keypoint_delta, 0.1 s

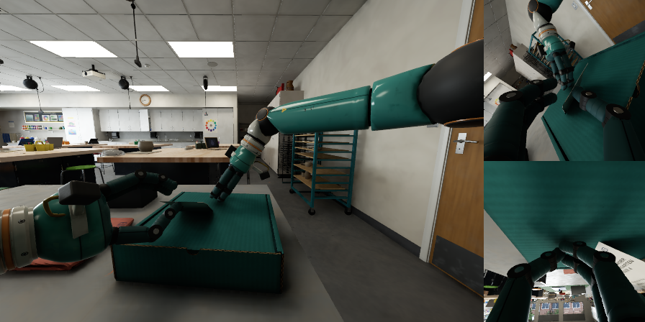R -65 151 415, -57 82 0, 0 0 -100, 0, tips 0 -7 145, 12 1 144, -12 2 146. L -128 105 273, 62 4 78, 47 78 -42, 20, tips 0 19 146, 12 -18 147, -12 -18 146. Base. Head -3 8. Camera 241, 0 14 99, 100 0 0

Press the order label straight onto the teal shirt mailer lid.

R502499501500500500500500500t500502499i500501501m500500499 L501498502502504498498497502t500500500i500500500m500500500 B500500500
